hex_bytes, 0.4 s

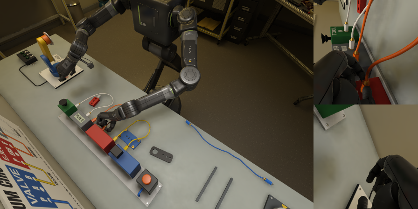R -544 691 684, -41 87 28, -56 0 -83, 16, tips 17 25 107, 17 68 108, 6 43 74, -10 40 66, -21 39 60. L -286 750 363, -46 70 -55, 76 0 -65, 3, tips 19 -34 105, 19 -59 109, 6 -45 63, -10 -42 56, -22 -41 51. Base. Camera 796, -1 82 57, 100 1 0

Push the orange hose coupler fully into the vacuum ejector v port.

7FD7FA7FF800800800D568008008008008008008008008008008008008008008007DA804818800800800FFF800800800800800800800800800800800800800800800800800800
